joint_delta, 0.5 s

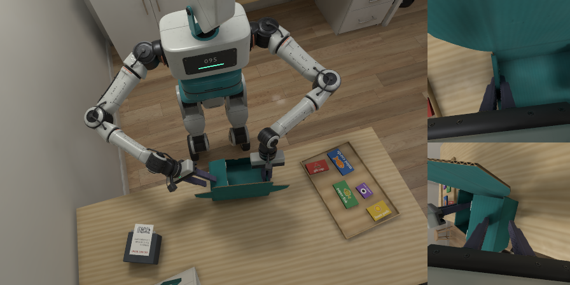R joints 67 50 -77 98 -80 52 42, 513 -100 84, 17 64 -75, -2 -75 -66, 49. L joints 80 36 -94 98 -118 71 62, 545 142 31, 34 -3 -94, -10 -99 -1, 9. Torso joints 348. Base. Camera 865 -61 1174, -43 1 -90, 18 98 -7

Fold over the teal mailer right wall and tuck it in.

R588409406573219594779501 L500500501504503498496491 B500500500
